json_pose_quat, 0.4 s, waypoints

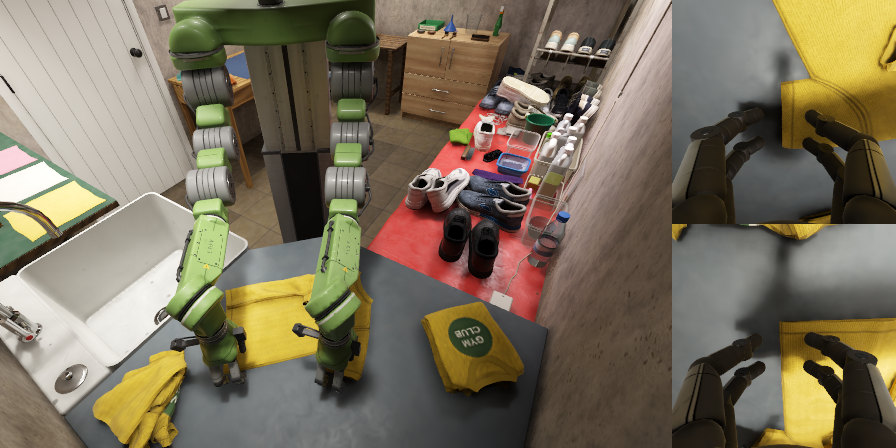R 673 -92 895, 0 0 -100, -98 -21 0, 46, tips 19 -31 147, 18 31 147, -18 31 147, -18 -31 146. L 684 146 898, 0 -1 -100, -94 34 0, 46, tips 19 31 147, 18 -31 147, -18 -31 146, -18 31 146. Base. Camera 980 177 1621, -72 -4 -69, -1 100 -5
{"right": {"position": [0.673, -0.092, 0.895], "rotation": [0.000, 0.778, -0.629, -0.001], "gripper": 0.046, "thumb": [0.019, -0.031, 0.147], "index": [0.018, 0.031, 0.147], "middle": [-0.018, 0.031, 0.147], "ring": [-0.018, -0.031, 0.146]}, "left": {"position": [0.684, 0.146, 0.898], "rotation": [0.002, 0.577, -0.817, 0.002], "gripper": 0.046, "thumb": [0.019, 0.031, 0.147], "index": [0.018, -0.031, 0.147], "middle": [-0.018, -0.031, 0.146], "ring": [-0.018, 0.031, 0.146]}, "base": [0.000, 0.000, 0.000]}

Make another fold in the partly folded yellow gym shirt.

{"right": {"position": [0.675, -0.094, 0.873], "rotation": [0.002, 0.775, -0.632, -0.002], "middle": [-0.018, 0.030, 0.147], "ring": [-0.018, -0.030, 0.146]}, "left": {"position": [0.686, 0.146, 0.876], "rotation": [0.003, 0.584, -0.812, 0.001], "gripper": 0.045, "index": [0.018, -0.030, 0.147], "middle": [-0.018, -0.030, 0.146], "ring": [-0.018, 0.030, 0.146]}, "base": [0.000, 0.000, -0.001]}
